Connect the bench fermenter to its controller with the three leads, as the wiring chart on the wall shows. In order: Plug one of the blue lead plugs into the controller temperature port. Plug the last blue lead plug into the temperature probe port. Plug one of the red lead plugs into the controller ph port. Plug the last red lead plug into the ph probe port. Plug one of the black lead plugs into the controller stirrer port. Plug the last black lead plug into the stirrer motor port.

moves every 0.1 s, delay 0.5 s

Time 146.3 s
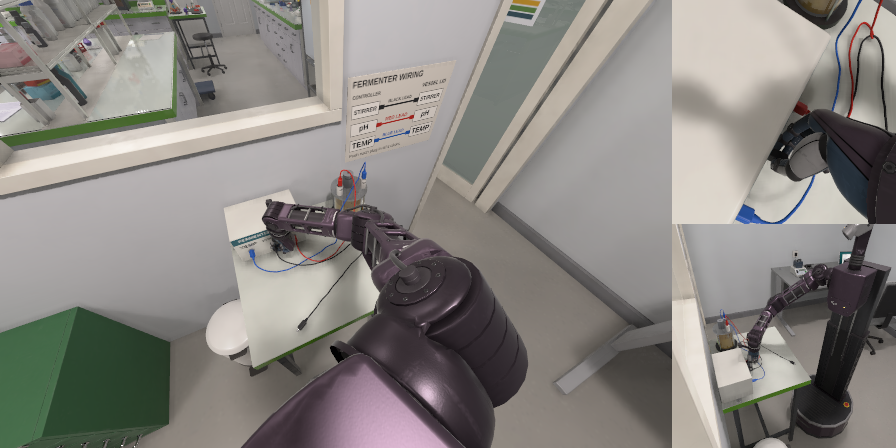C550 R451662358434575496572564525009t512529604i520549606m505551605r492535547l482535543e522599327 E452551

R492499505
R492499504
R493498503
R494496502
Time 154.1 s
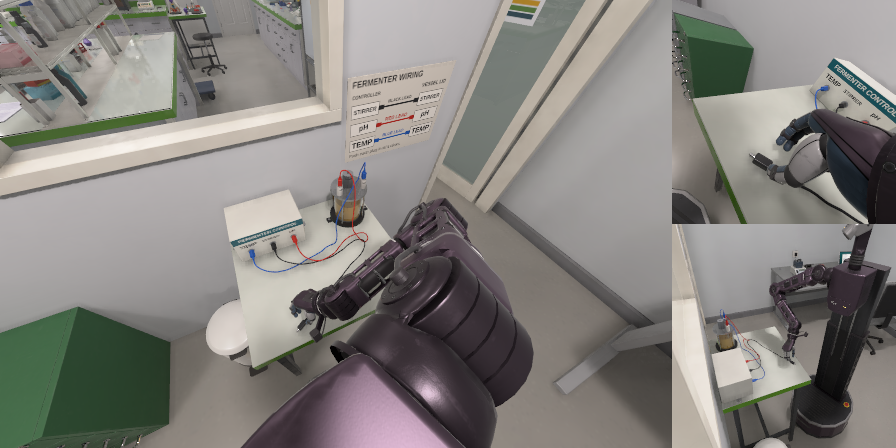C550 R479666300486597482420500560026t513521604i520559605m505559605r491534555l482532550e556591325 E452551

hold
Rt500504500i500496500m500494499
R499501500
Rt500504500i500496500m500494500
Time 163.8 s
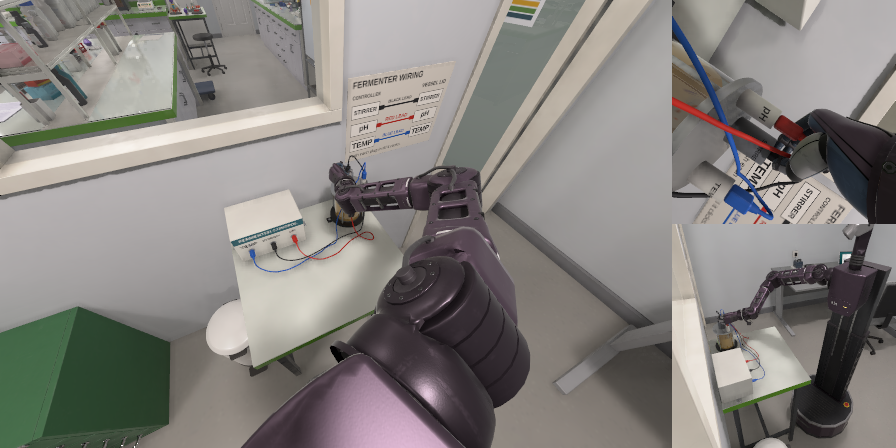C550 R512621410550521584414503550008t510529604i520550606m505549606r492536547l482535543e560575331 E452551

R500497499
R500496499
hold
R501497499
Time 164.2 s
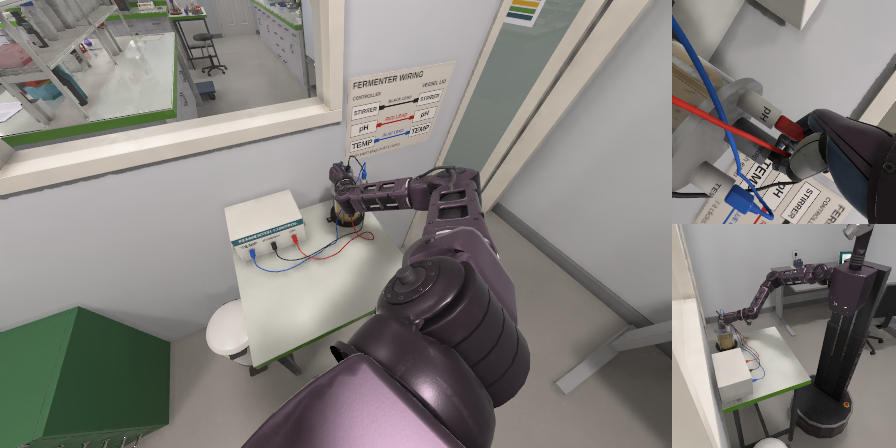C550 R513621410550521584414503550008t510529604i520550606m504549606r492536547l482535543e560575332 E452551

hold
Rm499479488
R500499499t504528487i497485494m500485492r500499501l500500501
R500501499t502508497i499498498m500499497r500499503l501498502
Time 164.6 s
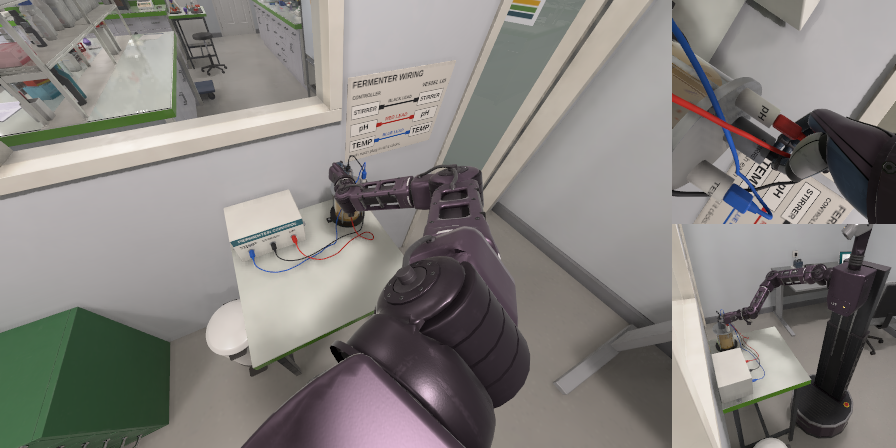C550 R512621409550522584414504550008t511529604i520550606m505549606r492536547l482535543e560574331 E452551

Rt500494500i500507499m499508499r500498504l501498505
R500501499t499491500i500508499m497509499r500498507l500499505
R499495499t500490500i500508500m498508500l500500504
R499488498t500495501i500504501m499503501r500500505
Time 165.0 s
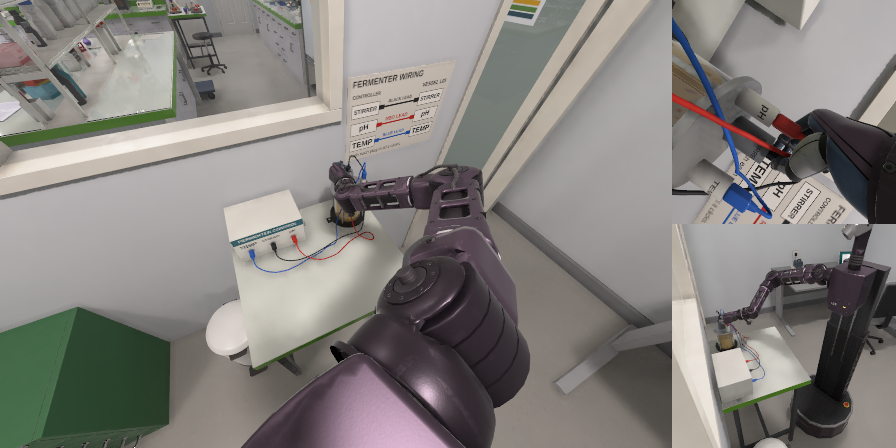C550 R512621409550522584414504550008t512529604i520550606m505549606r492536547l482535543e560574331 E452551

R498480497t500499500i500500501r500500502l500500501
R498477496
R498483497i500499500r500500499
hold
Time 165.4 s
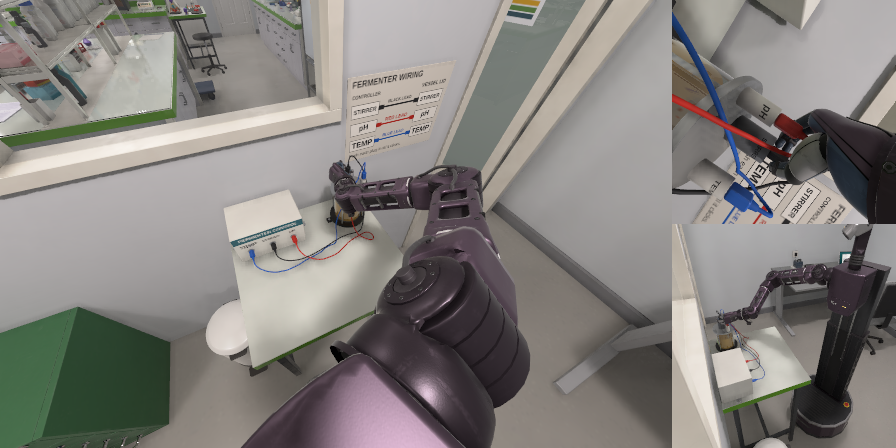C550 R512621409550522584414504551021t512523604i520556605m506557605r492534553l482533548e560574331 E452551

hold
hold
R499493497
R497486494
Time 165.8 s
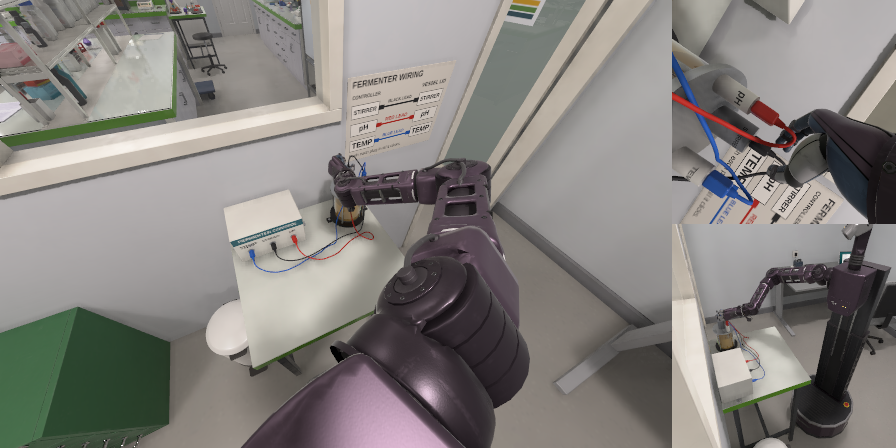C550 R512613408550521584414504550025t512520604i520558606m505558606r492534556l482533550e562571331 E452551

R494478489
R489472483t500494501i500506500m500506500
R485470475t500482501i500518500m500518500
R481471469t501473500i500528500m500528500
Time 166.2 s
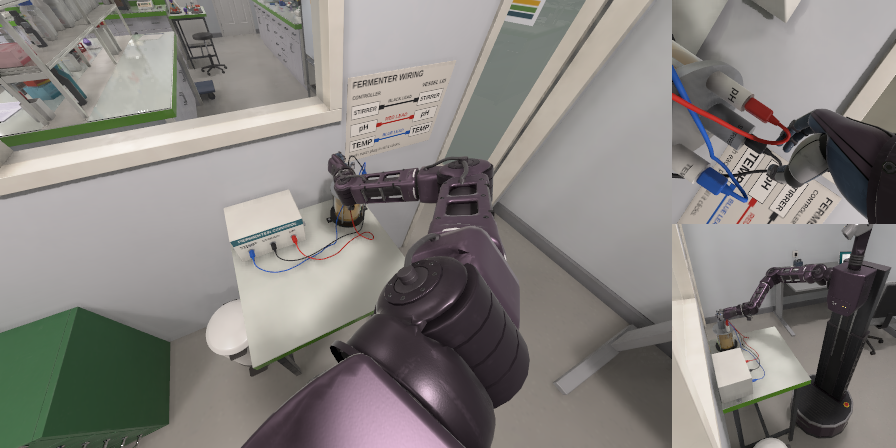C550 R512612408550522584414504551025t512521604i520558606m505558606r492534555l482533550e562570331 E452551

R479477466t500476498m500524499
R478483466i500512498
R479489472500499500500i500504498e491515501
R488495483500500500500i500503499e496527495
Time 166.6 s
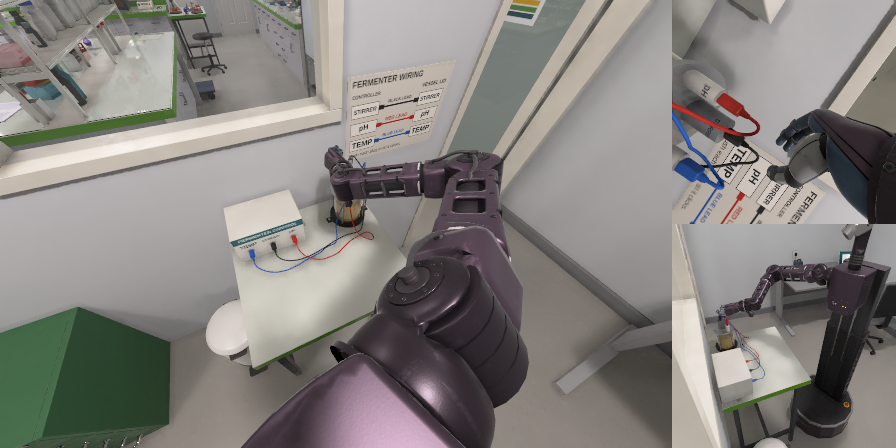C550 R509603403550522584414504550032t512517605i520562606m505562606r492534555l482533550e564567331 E452551

R498499492e501525492
R502500497e502512495
Re500502499
hold
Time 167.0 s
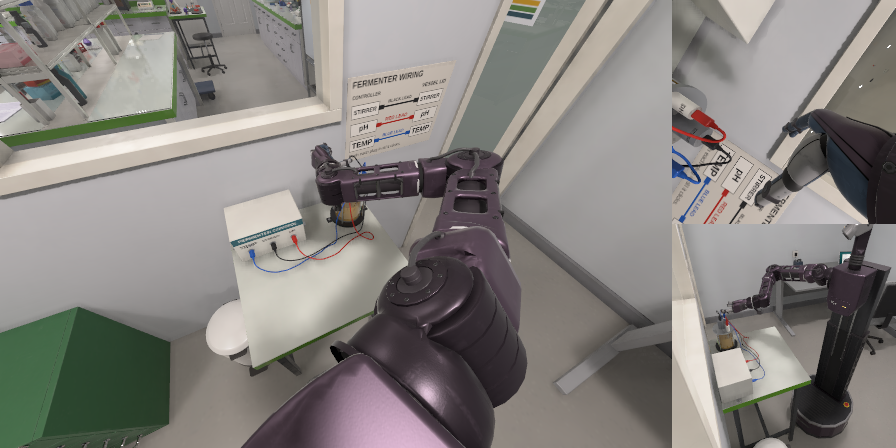C550 R500594390550522584414504550081t512491604i520587605m505589605r492534555l482533550e563566331 E452551

hold
hold
hold
hold
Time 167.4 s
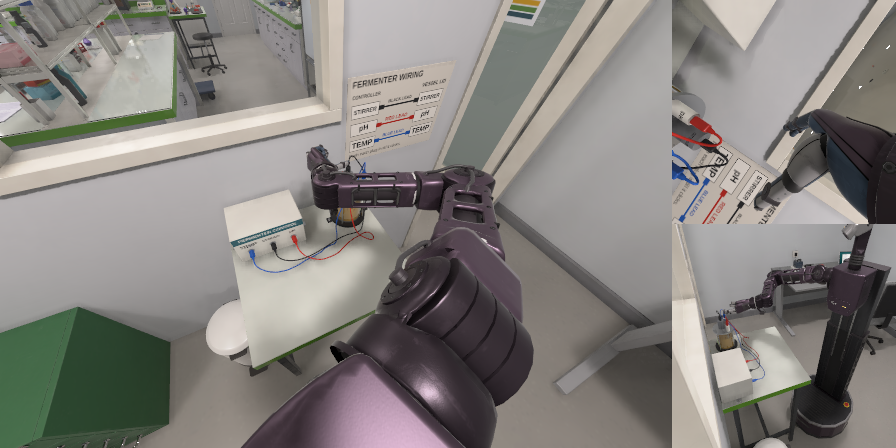C550 R499594387550522584414504550081t512490603i520589604m505589605r492534555l482533550e563574329 E452551

hold
hold
hold
hold
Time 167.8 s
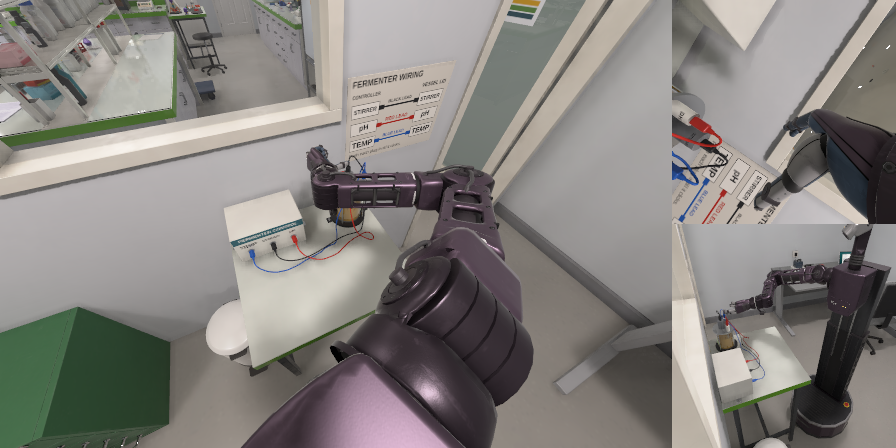C550 R499594387550522584414504550081t512490603i520589604m505589605r492534555l482533550e563574329 E452551

hold
hold
hold
hold
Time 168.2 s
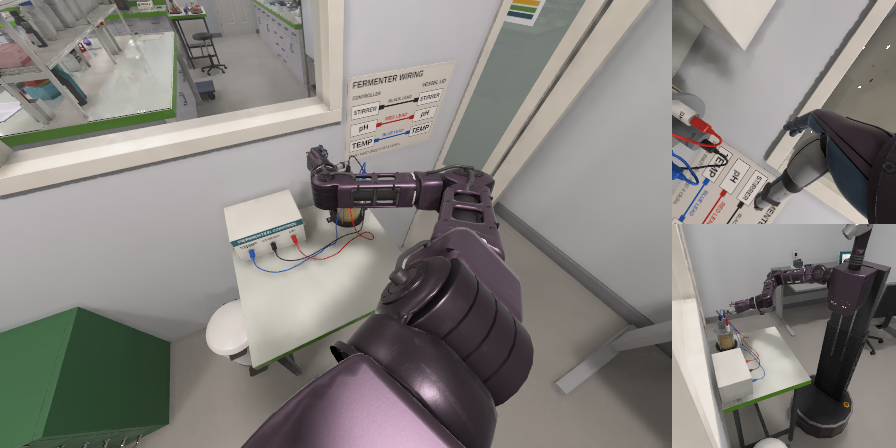C550 R499594387550522584414504550081t512490603i520589604m505589605r492534555l482533550e563574329 E452551

hold
hold
hold
hold
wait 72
done
